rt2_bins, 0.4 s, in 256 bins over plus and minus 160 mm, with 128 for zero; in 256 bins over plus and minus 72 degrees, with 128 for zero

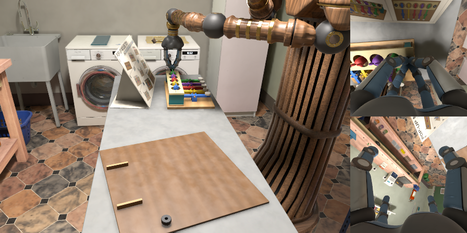R 774 -207 614, 57 3 -82, -1 100 3, 195, tips 0 -110 179, 109 0 179, 0 109 179, -109 0 179. L 504 -464 124, 0 0 -100, 52 -85 0, 5, tips 0 13 179, 12 0 179, -1 -12 179, -12 1 179. Base. Camera 897 1077 611, -23 -85 -46, -97 25 3

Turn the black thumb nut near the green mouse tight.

0 128 128 128 128 128 128 0 128 128 128 128 128 128 128 128 128 128 128 128 128 128 131 128 128 135 250 128 128 128 128 128 128 128 128 128 128 128 128 128 128 128
